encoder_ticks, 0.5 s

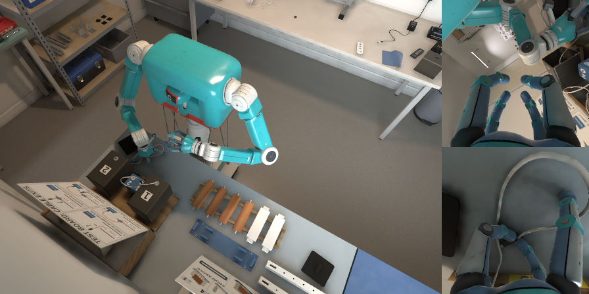R joints 24 20 -50 106 30 -104 12, 324 -116 4, 0 -1 -100, 66 75 -1, 4, tips 0 -8 110, 86 0 116, 0 9 111, -90 0 114. L joints 4 36 -26 137 88 -43 -32, 289 52 284, 15 -99 -7, -19 4 -98, 29, tips 0 21 123, 22 0 123, 0 -21 123, -22 0 123. Torso joints 469. Base. Camera 773 596 1337, -46 -26 -85, -51 86 2
2320,2270,1484,3251,2394,868,2181,4,0,-8,110,86,0,116,0,9,111,-90,0,114,2098,2460,1756,3607,3050,1560,1679,29,0,21,123,22,0,123,0,-21,123,-22,0,123,469,0,0,2048

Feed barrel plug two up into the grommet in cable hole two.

2317,2270,1481,3245,2391,876,2179,0,0,-4,108,81,0,119,0,2,107,-87,0,117,2099,2460,1756,3606,3050,1559,1679,30,0,21,123,22,0,123,0,-22,123,-23,0,123,469,0,0,2048
